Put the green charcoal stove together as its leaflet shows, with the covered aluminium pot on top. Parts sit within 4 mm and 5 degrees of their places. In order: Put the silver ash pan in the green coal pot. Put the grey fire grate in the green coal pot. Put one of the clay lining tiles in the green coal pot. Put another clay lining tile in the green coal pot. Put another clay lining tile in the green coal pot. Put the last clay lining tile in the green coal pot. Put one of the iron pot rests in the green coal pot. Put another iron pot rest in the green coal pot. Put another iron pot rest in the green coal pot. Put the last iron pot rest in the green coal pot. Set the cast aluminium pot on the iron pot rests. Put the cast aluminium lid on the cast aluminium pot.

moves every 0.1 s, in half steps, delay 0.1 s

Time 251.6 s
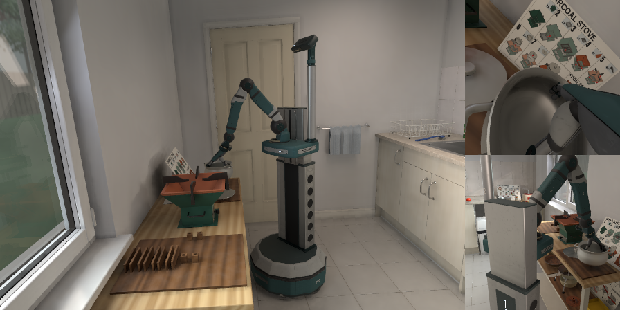C514 R470639728516599500401516495096t514475614i521629607m504625612e525501735

R497444495500498500500t512467463m497528475
R489422481500494500500
R480412465500492500500t512467462
R469406453500488500500
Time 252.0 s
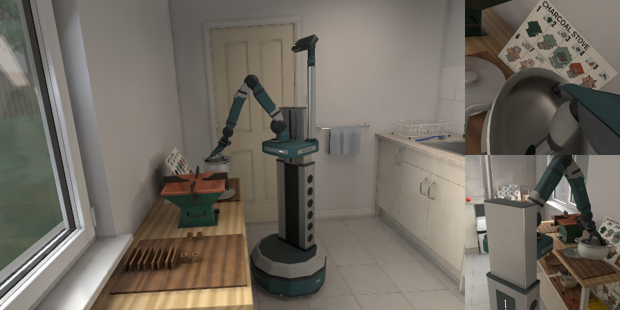C514 R468627725516599501402516493096t514475614i521629607m504626612e532496734

R466404445501486502500t513467463
R464404442501486502500t514467463
R465404439498488501500
R465408434498488501500m498527475
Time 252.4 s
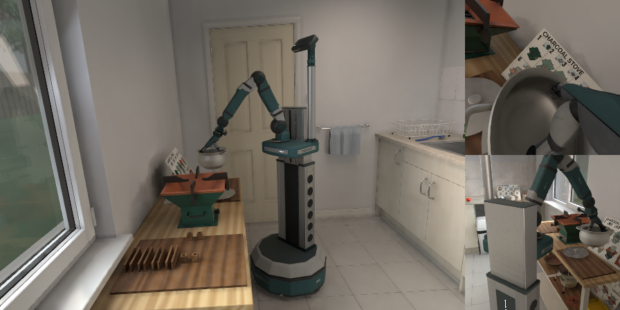C514 R462609714516599503403516484096t513475614i521629607m504626612e542491732

R467412429501484502500
R471418419501482502500t513467463
R474428411498482501500
R477440403498482501500
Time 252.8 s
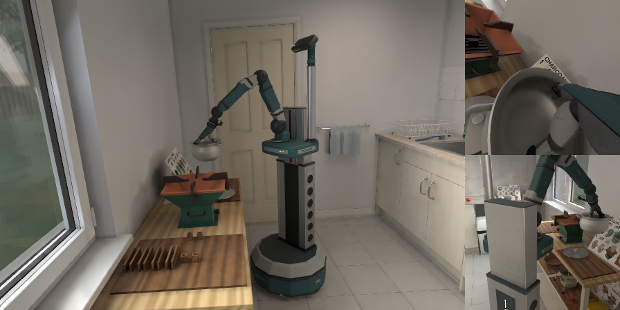C514 R455592699515599504405516473096t513475614i521629607m504626612e546490730

R481452396498480501500
R486464390499480503500
R492476387499480503500t513467463m498526476
R495484385499480503500
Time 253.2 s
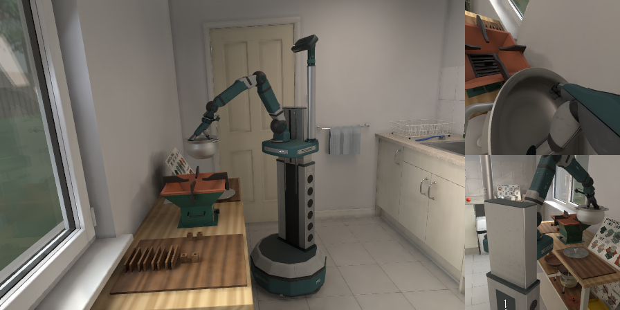C514 R451584678514599506410516460096t513475614i521629607m504626612e543492724

R497490384498480501500
R497494384498482501500
R497496384499482503500
R497494384499482503500
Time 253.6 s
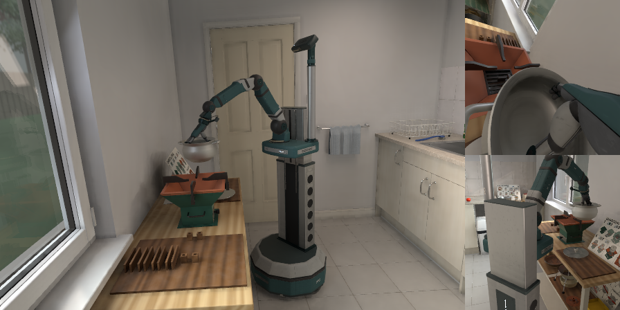C514 R450583654513599508416516448096t513475614i521629607m504626612e537497714

R497494384499484503500t512467463
R497494384497484503500
R498494386497486503500t513467463
R498494386498486501500
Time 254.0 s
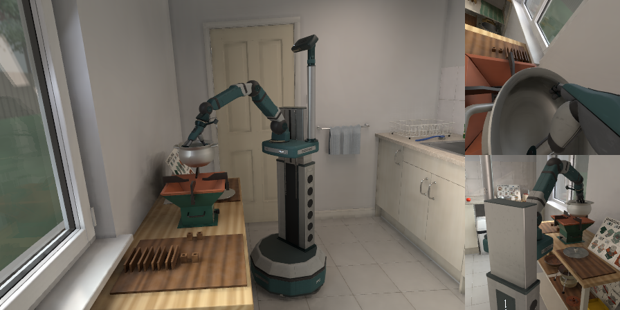C514 R449583630512599510424515437096t512475614i521629607m504626612e531506703

R497494389498486501500
R496498396499488503500m499526476
R496502411497490503500t513467463
R499516445
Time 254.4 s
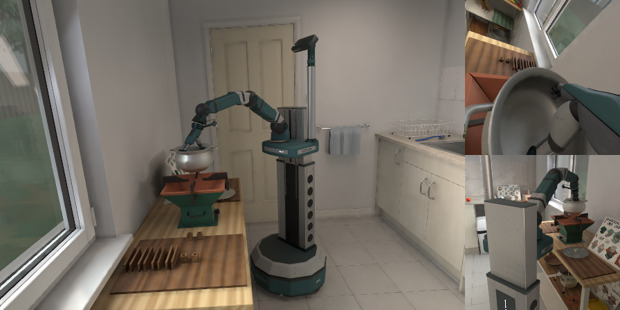C514 R449584608511599511430516431096t512475613i521629607m504626612e525520689

R500526476m498526476
R500518496498500501500t512467463m497526476
hold
hold
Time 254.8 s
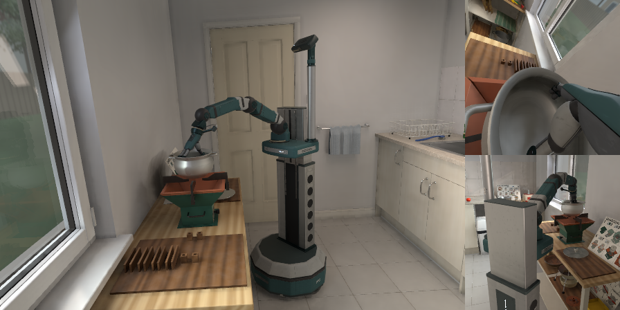C514 R449589603510599510431515429096t513475614i521629607m505626612e523528684

Rt512467463m497527476
hold
hold
Rt512467464m497527476
R502498504
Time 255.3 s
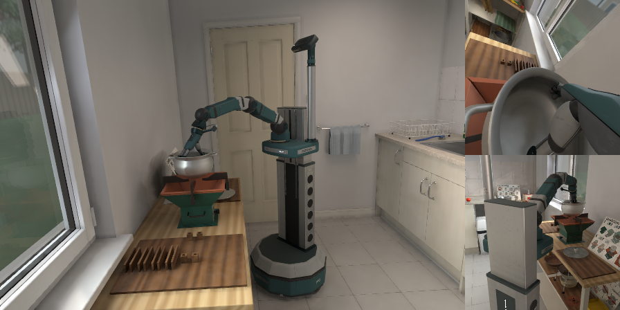C514 R449589603510599510431514429096t512475614i521629607m504626612e523528684

R500506504
R498512505499498503500
R498514505
R500510504
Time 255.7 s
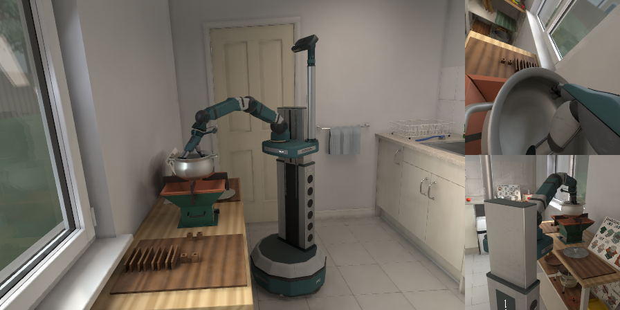C514 R448592603509599510431514429096t514475614i521629607m504626612e523528684

hold
hold
hold
hold
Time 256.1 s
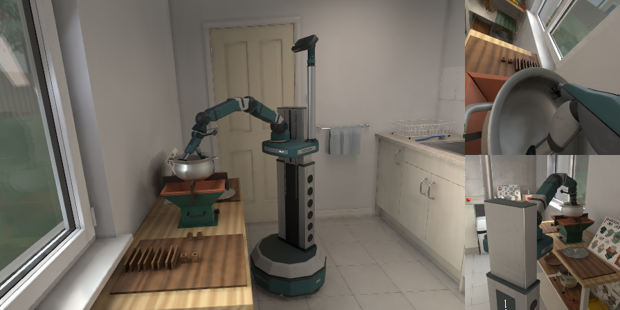C514 R448594603509599510431514429096t513475614i521629607m504626612e523528684

Rm498528475
Rt511467463
hold
hold
Rt506488494i500488510m499504499
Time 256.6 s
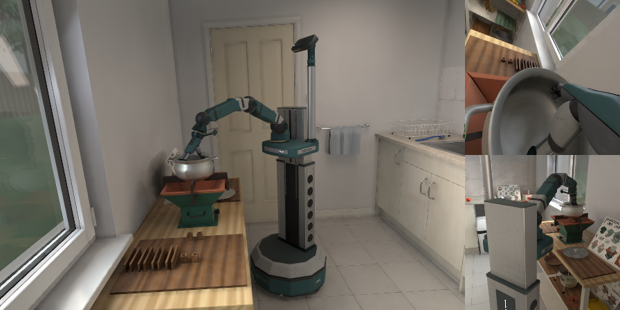C514 R448594603509599510431514429096t512475614i521629607m504626612e523528684

Rt504498501m500499502
Rt502500502m500497503
Rt500497499m500495504
Rt500497498m500495504
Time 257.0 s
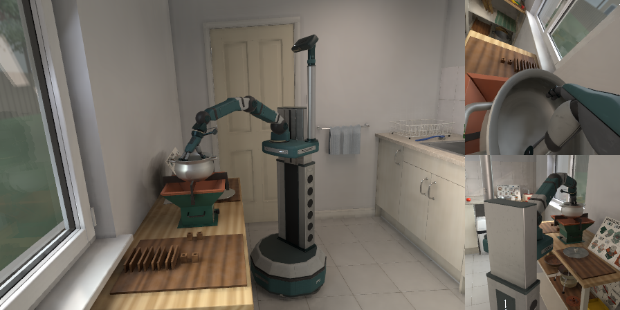C514 R448592603509599510431513429096t516475616i521618616m504623615e523527684

Rt500499499m500496503
Ri500501500m500499500
Rt500508503i500493503m500495501
Rt500517506i500487505m500492502
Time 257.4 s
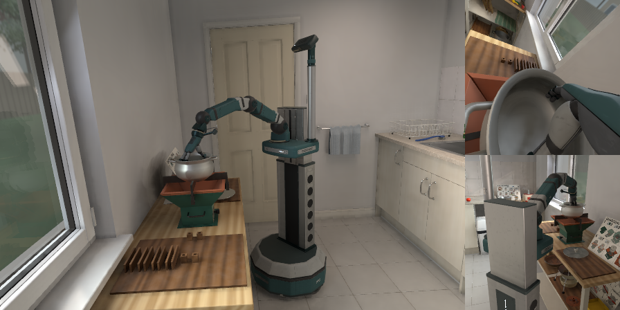C514 R449593604509599510431513429096t516475616i521618617m504619617e523528684

Rt499500500i500501500m500500501
Rt500495498
hold
Rm500502499
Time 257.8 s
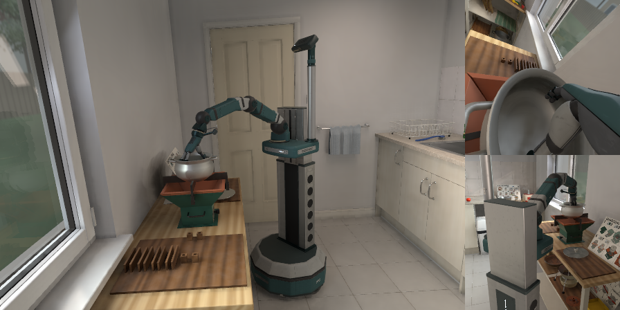C514 R448593604509599510431513429096t515478617i521617618m504617619e523528684

R500484500t500503502i500494503m500495503
R500458500t500504503i500493504
R501432502
R502420504t500503502i500496503m500495503
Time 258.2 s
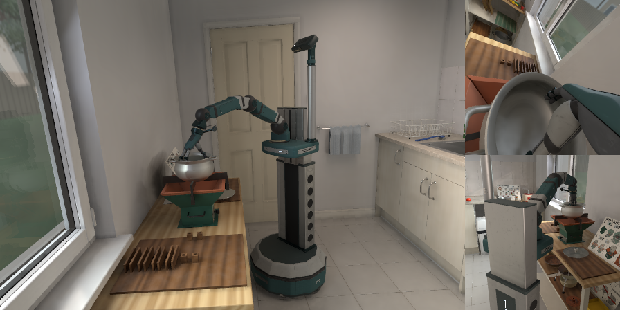C514 R449585604509599510431513429096t515480619i521611621m504613621e523526685

R506424522496508500500t500509505i500489505m500488504
R514438555491518500500i500488504m500488503
R525450592486528498500t500496498i500487503m500489502
R535458618483536497500t500492495i500489500m500487500
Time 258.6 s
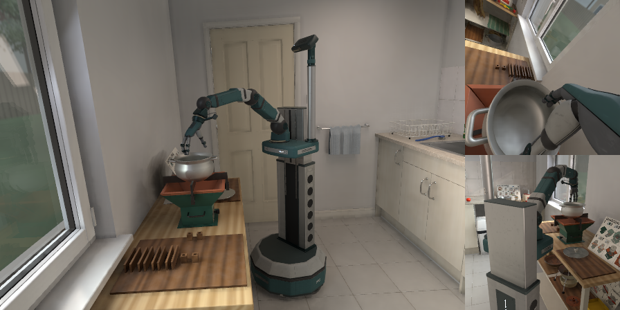C514 R450573611510599505426510434096t515487623i521601625m504602625e527518690

R537470628480540496500i500489500m500487500
R537484633479542497500t500496497i501490499m500488500
R537500633479542497500t500505502i500501500m500502500
R537520633479542497500t500517506i500496501m500500501
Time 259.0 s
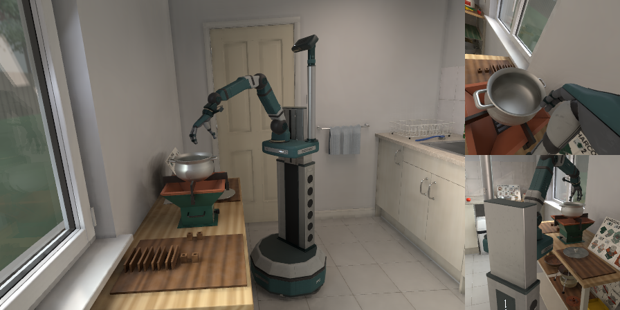C514 R458568636510598486410503457094t515478618i521587625m504588625e542496710

R533550619481538498500t500507504i500496500m500495500
R526582598486532498500t500508504i500496500m500495500
R519608575488524499500t500506502i500498500m500495500
R513622556490520498500t500508502i500499500m500498500
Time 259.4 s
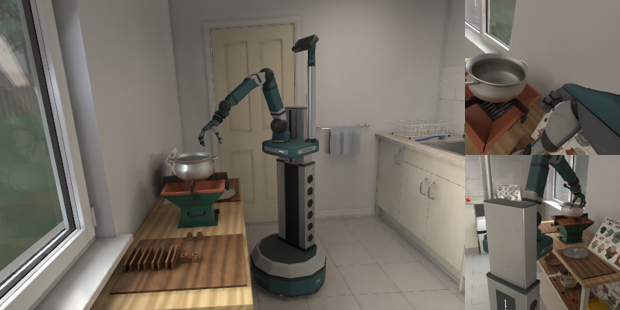C514 R465583659505595469401500483079t515491624i521585626m504585625e554488724

R511630548493516499500t500511501
R509630544493514499500t500512500
R510628541494514501500t500510500
R510628541494514501500t500507500m500499500
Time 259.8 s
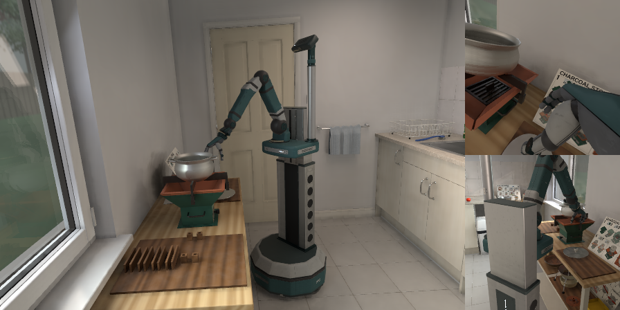C514 R467606667503593464400500493065t515503625i521583626m504584625e546491721

R511628543494514501500t500510500i500491499m500495499
R510626541493514499500t500503500i501500500m500499500
R510608537494512501500t500503500i500499500
R508582527496510500500t500499499i500505500m500503500
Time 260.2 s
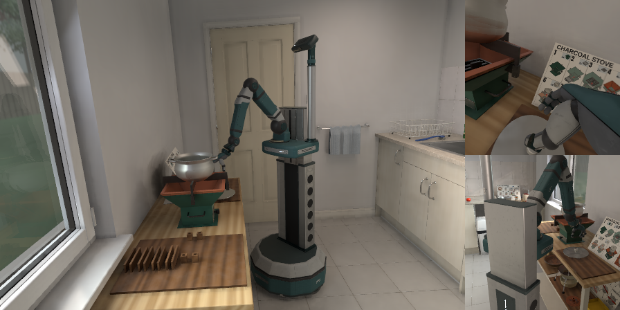C514 R470635675499591459400500503055t515511625i521581625m504582625e525505712

R504550518t500499500
R501522511498504501500i500502500m500501500
hold
R501500502500500500500
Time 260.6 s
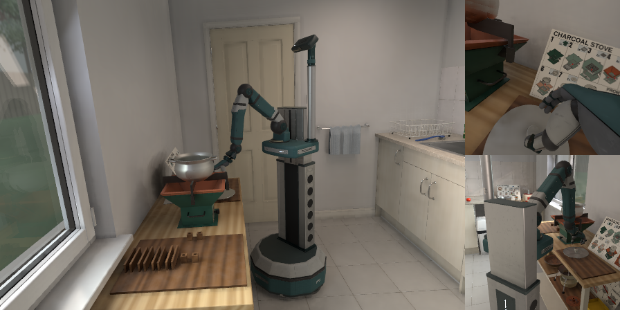C514 R470642678497590458400500507058t515510625i521583625m504584625e520510711

hold
hold
R500520500
R501540502t500508500i500495500m500497500
R501546502t500503500i500497500
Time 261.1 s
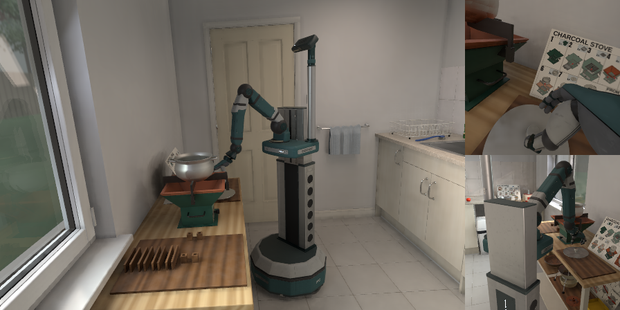C514 R470643678497591458400500506058t515510625i521584625m504584625e519511710

R501538502t500511499i500493500m500496500
R501534502t500499500i500499500m500499500
R501530502i500501500
R500520500
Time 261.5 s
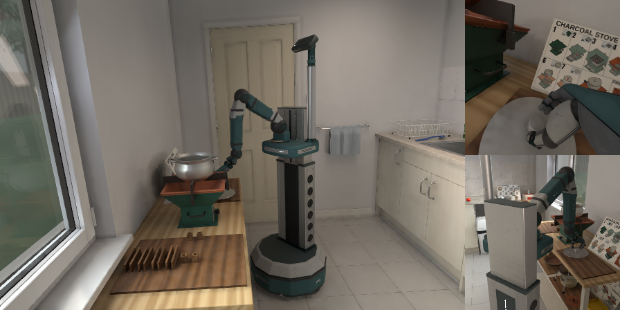C514 R471651678497591458400500506046t515518624i521578625m504580625e514518708

hold
hold
Rt500505500i500495500m500495500
hold
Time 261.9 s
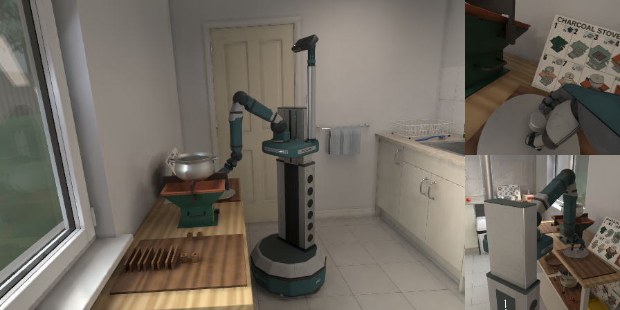C514 R471654678497591458400500506051t515514625i521580625m504580625e512520707

Ri500495500m500495500
Rt500505500i500495500m500495500
Rt500505500i500495500m500495500
Rt500505500i500495500m500495500
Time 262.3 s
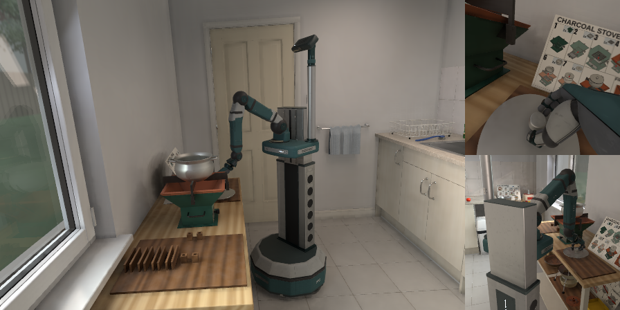C514 R471654678497591458400500506040t515519625i521574625m504574625e512520707

Rt500505500i500495500m500495500
Rt500505500i500495500m500495500
Rt500501499i500495500m500495500
Ri500499500m500495500
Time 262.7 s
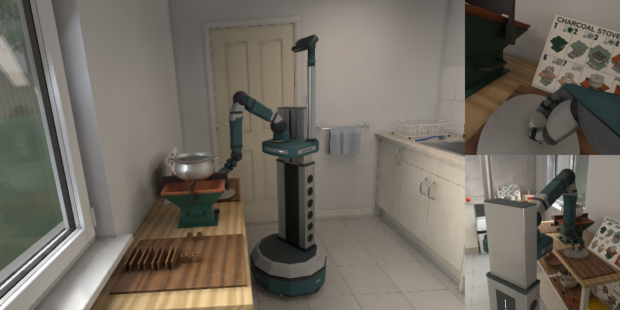C514 R471654678497591458400500506029t515524625i521568626m504568625e512520707

Rt500508498i500496499m500499499
Rt501521495i499489497m500496498
Rt503531490i499482494m500492496
Ri499481494
Rt503529490m500491497
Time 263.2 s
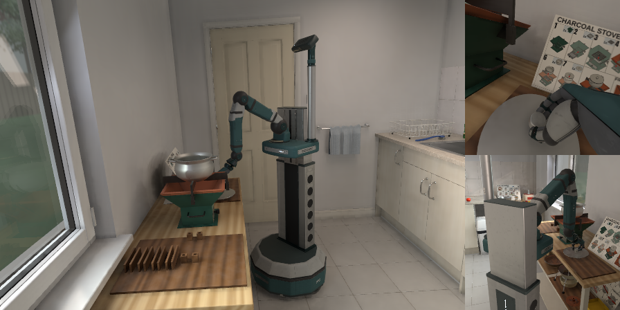C514 R471654678497591458400500506024t515526624i521567625m504565625e512520707

Ri499480493
Rt503530489m501491497
hold
Rt503531489i500479493
R500498500t503532488i500479492
R500484500
R500468500
R500460500
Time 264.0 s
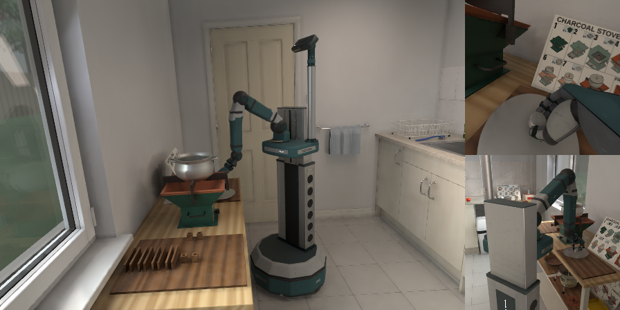C514 R471652678498591458400500506024t514527624i523567625m504566625e514518708

R500460500
R500474500
hold
hold
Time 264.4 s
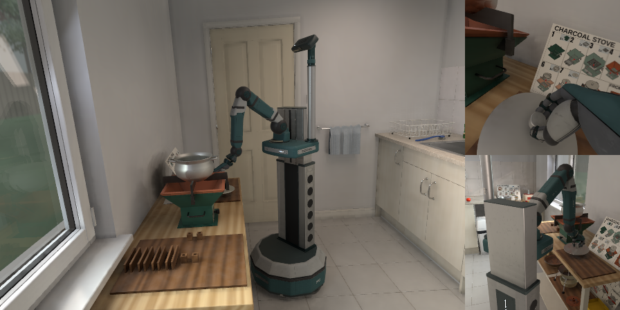C514 R471646678497591458400500506024t514527624i523566625m504566625e517513710

Rt506532488i497479492m500490496
hold
hold
R500474500
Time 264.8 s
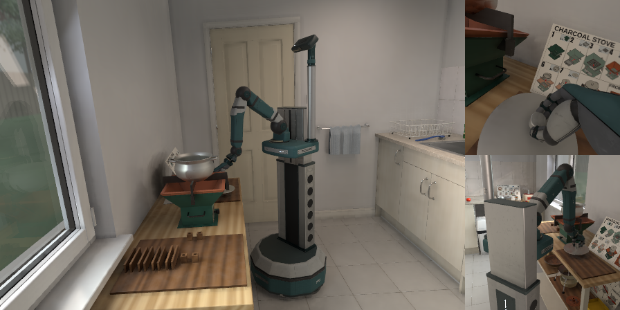C514 R471646678497591458400500506024t514527624i521567625m504565625e517514710

R498448496
R495420489500498500500
R493406481500496500500
R492394473500494500500
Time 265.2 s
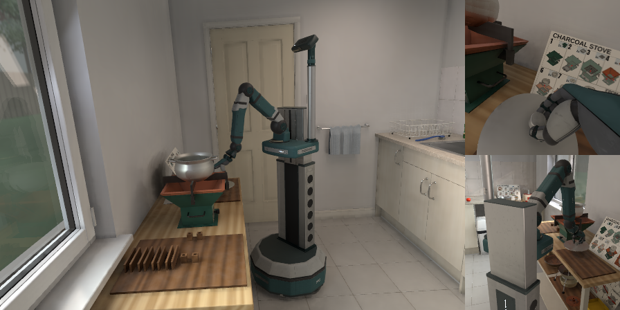C514 R470635677498591458400500506024t515527624i520567625m503565624e527503714

R491390471
R491390471500496500500
R491390471500494500500
R491390471
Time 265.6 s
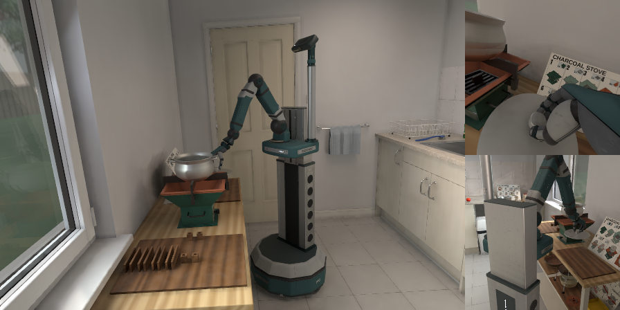C514 R468615672499591458400500503024t515527624i520567625m503565624e539495719

R491390471500496500500
R491390471500496500500
R491390471498496501500
R493390470498496501500
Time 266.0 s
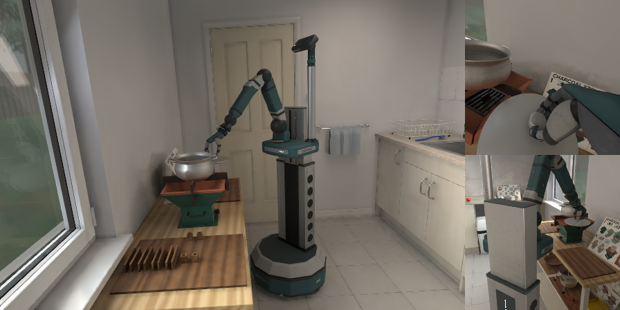C514 R466590665501591458400500499024t515527624i520567625m503565624e555488726

R492390468500494500500
R489392466500494500500m501492497
R486396460500494500500
R482410442500492500500
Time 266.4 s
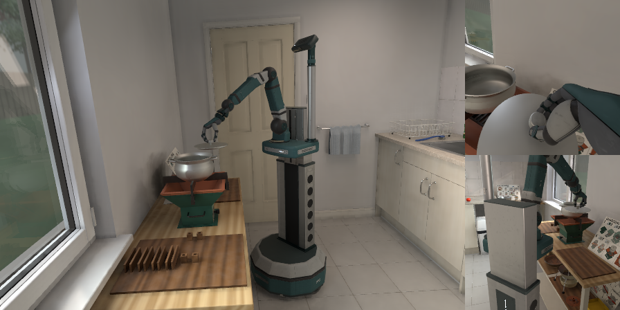C514 R464570660502591458400500496024t515527624i520567625m503565624e560486728

R476428425498490501500
R470456406498488501500
R466478397498488501500
R466496392500488500500
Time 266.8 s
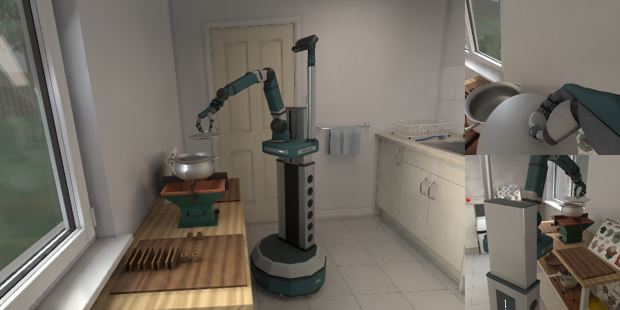C514 R460556646505591458401500489024t515527624i520567625m503565624e555488724

R466506392498488501500
R467514394498490501500
R467522396498490501500
R468528398498492501500
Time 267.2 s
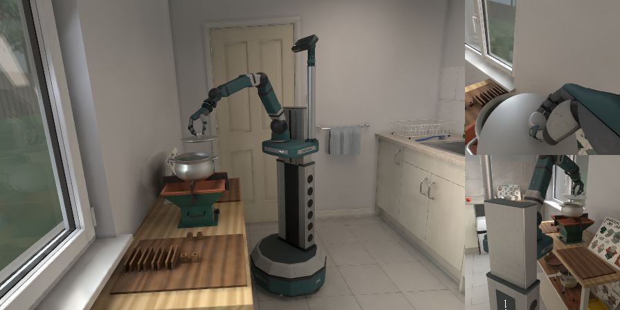C514 R453556624508591459402501481024t515527624i520567625m503565624e543496710

R470532406498492501500
R479536435
R490538469
R498522492496500502500
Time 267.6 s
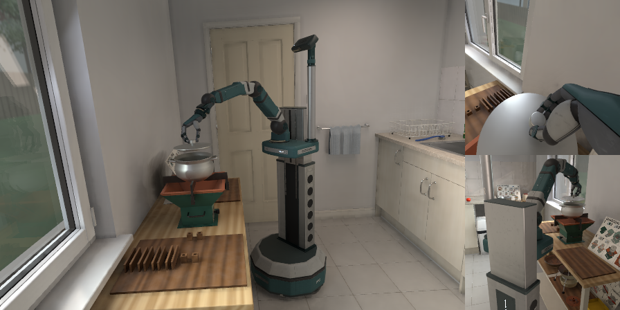C514 R446564604511591460403501475024t515527624i520567625m503565624e532509696

R500508500
R500498500
hold
hold
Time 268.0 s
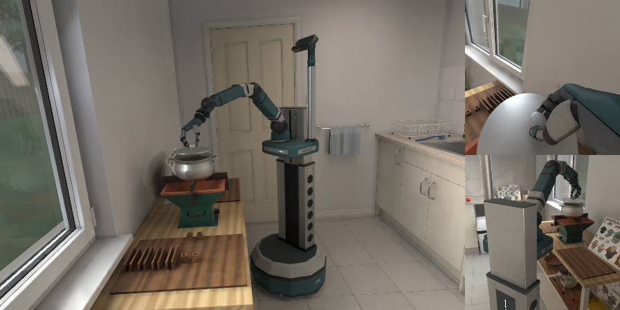C514 R446567604510591459403500475024t515527624i520567625m503565624e532509696

hold
hold
R500512500
R500526500
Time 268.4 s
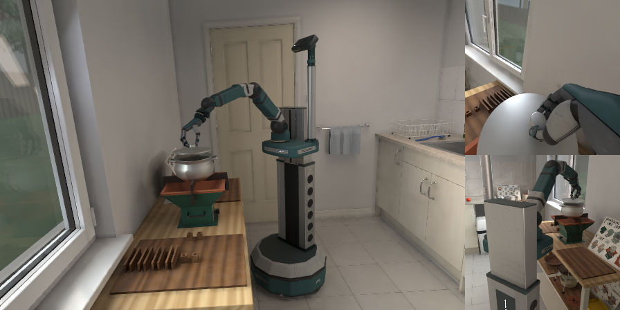C514 R446567604510591459403500475024t515527624i520567625m503565624e532509696

R500528500
R500520500
R501514502t503532488i500478492
R501514502
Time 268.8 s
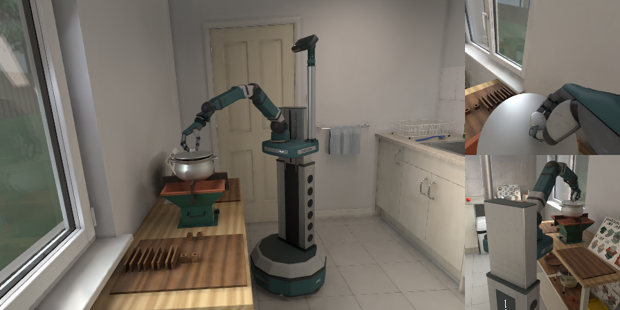C514 R446572604510591459403500475024t515527624i520567625m503565624e531510696

hold
hold
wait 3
R500500500t502517496i499489497m501496499
Rt499500500i500499500m500499500
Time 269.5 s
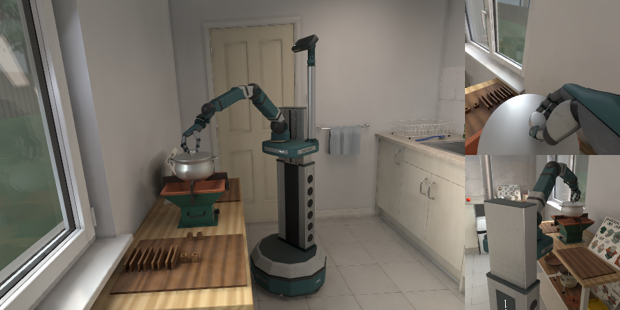C514 R446574604510591459403500475025t515526625i522567626m504565625e531510695

Rt500498500i500502500m500502500
Rt500496500i500504500m500504500
Rt500490499i500510499m500511500
Rt500487499i499513499m500515500
Rt500492500i499508500m500510501
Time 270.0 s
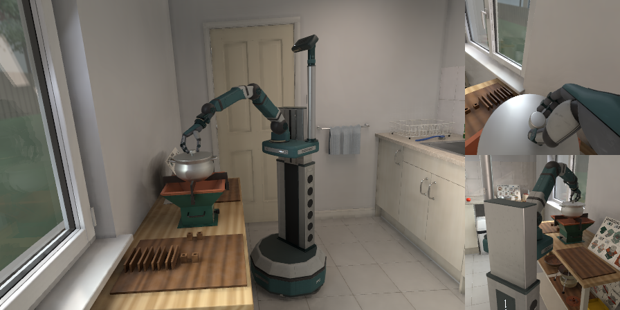C514 R446574604510591459403500475039t515519624i522574625m504573625e531510695

Rm500504500
Rt500501500
hold
R500486500t500498500i500502500m500502500
R500464500
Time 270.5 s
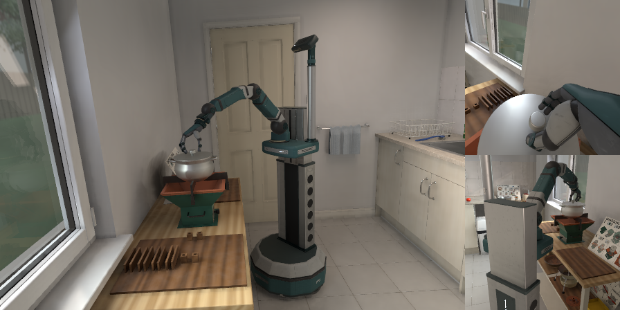C514 R446573604510591459403500475051t515514624i521580625m504580625e531510695

R510448511501498502500t500490500i500509500m500510500
R528444527501496506500
R549454548499492512500
R565472565499490518500
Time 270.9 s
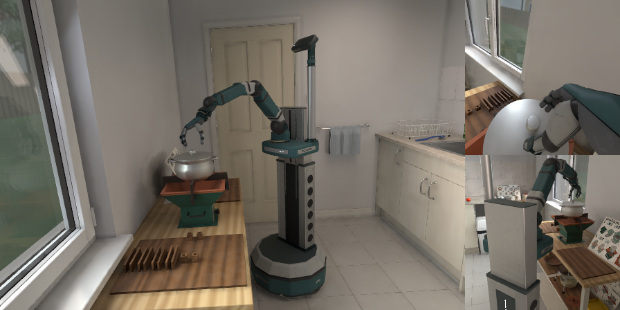C514 R450564607508591459404497474067t515505624i521588626m504588625e534506699

R574486574498488521500
R577492577500488520500
R577494577500488520500
R577494577501488522500
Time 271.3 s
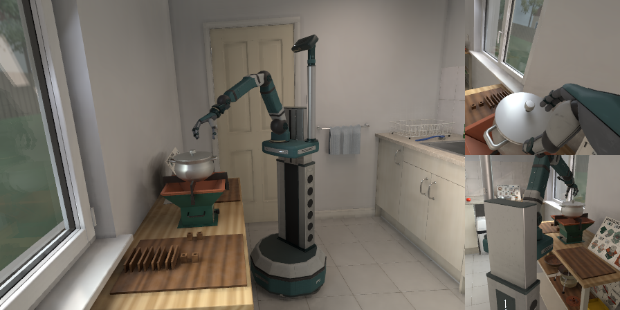C514 R464561623498591458408482466070t515504624i521589625m504589625e549492713

R576494575501490522500
R576494573502490519500
R566496562503492516500
R550496547501494513500
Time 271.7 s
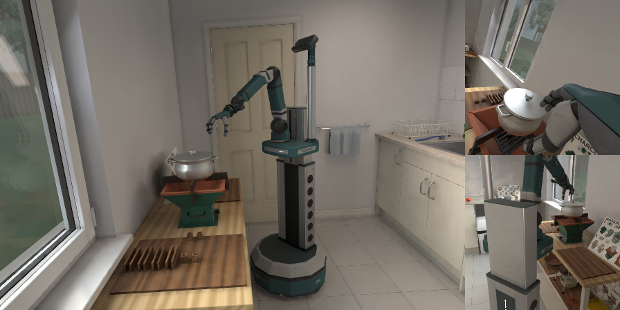C514 R481559640486590458415467459070t515504624i521589625m504589625e569485732

R530498526502496508500
R511500510
hold
hold
